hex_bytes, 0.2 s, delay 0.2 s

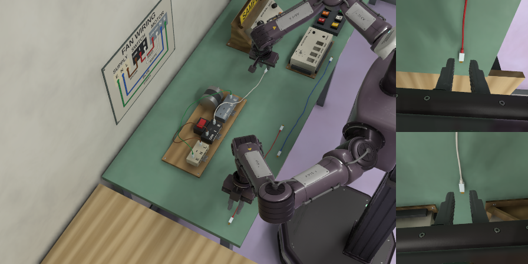R 247 1610 1416, 16 94 30, -88 0 48, 22. L 93 1611 764, -16 94 -30, 87 -1 -49, 22. Base. Camera 1667, -2 83 56, 100 2 0

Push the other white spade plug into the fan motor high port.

8028028B480F7FB817CBC800800800800800800CBC800800800
